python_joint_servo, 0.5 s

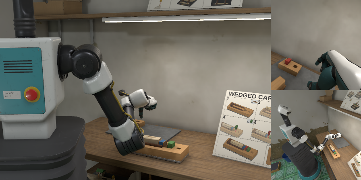R joints 9 24 99 -3 -45 46, 570 -397 922, 52 3 -85, 76 -48 44, 35, tips 15 13 124, 15 81 125, 6 44 74, -10 40 66, -22 39 60. Torso joints 363. Base. Camera -1010 -322 1374, 98 -2 -21, -2 -100 -2
arm.servo_j([0.162, 0.412, 1.722, -0.046, -0.782, 0.803])
arm.gripper.move(0.035)
arm.move_thumb(0.015, 0.013, 0.124)
arm.move_index(0.015, 0.081, 0.125)
arm.move_middle(0.006, 0.044, 0.074)
arm.move_ring(-0.010, 0.040, 0.066)
arm.move_little(-0.022, 0.039, 0.060)
torso.move(0.363)
base.move(0.000, 0.000, 0.000)

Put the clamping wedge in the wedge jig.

arm.servo_j([0.516, 0.369, 1.388, 0.359, -0.947, 0.663])
arm.gripper.move(0.034)
arm.move_middle(0.006, 0.043, 0.073)
arm.move_ring(-0.010, 0.041, 0.066)
arm.move_little(-0.021, 0.039, 0.060)
base.move(0.000, 0.000, -0.001)
